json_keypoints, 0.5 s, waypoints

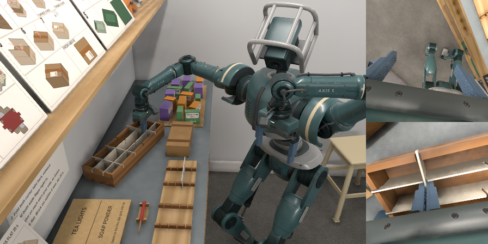R 361 -516 67, 0 0 -100, 88 47 0, 2. L 340 241 343, 0 0 -100, 0 -100 0, 110. Base. Camera 1071 782 943, -51 -70 -49, -80 60 -3
{"right": {"points": [360.5, -515.3, 186.6, 350.9, -521.1, 66.6, 370.2, -510.8, 66.6]}, "left": {"points": [340.0, 240.7, 462.5, 340.2, 175.7, 342.5, 340.0, 305.7, 342.5]}, "base": [0.0, 0.0, 0.000]}

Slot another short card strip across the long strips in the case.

{"right": {"points": [360.5, -515.3, 174.4, 351.7, -520.5, 54.4, 369.4, -511.1, 54.4]}, "left": {"points": [339.7, 239.8, 462.8, 339.9, 175.0, 342.7, 339.7, 305.0, 342.9]}, "base": [0.2, 0.1, 0.000]}
